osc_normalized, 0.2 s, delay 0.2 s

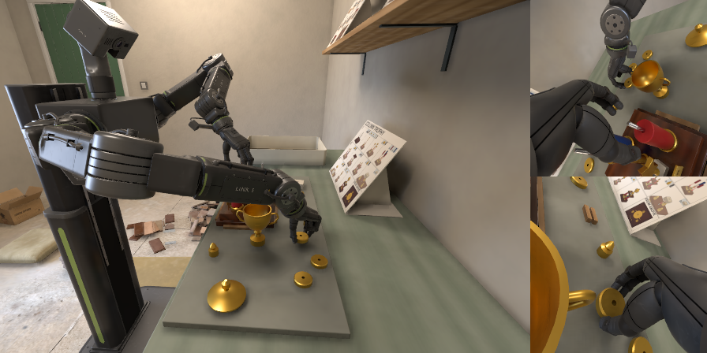R 630 -153 44, 1 0 -100, 71 70 1, 35, tips 13 14 104, 20 62 106, 5 61 105, -8 35 47, -18 35 43. L 438 -30 194, 3 3 -100, -86 50 -1, 53, tips 12 -6 105, 20 -72 105, 5 -73 105, -8 -34 56, -18 -33 50. Base. Camera 567 -709 440, -6 93 -37, 100 6 0

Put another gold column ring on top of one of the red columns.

[-0.087, 0.157, 0.213, 0.000, 0.000, 0.000, 0.50, 0.000, 0.000, 0.000, 0.000, 0.000, 0.000, 0.000, 0.000, 0.000, 0.000, 0.000, 0.000, 0.000, 0.000, 0.000, 0.170, 0.197, -0.020, -0.004, 0.002, 0.011, -0.42, 0.000, 0.000, 0.000, 0.000, 0.000, 0.000, 0.000, 0.000, 0.000, 0.000, 0.000, 0.000, 0.000, 0.000, 0.000, 0.000, 0.000, 0.000]
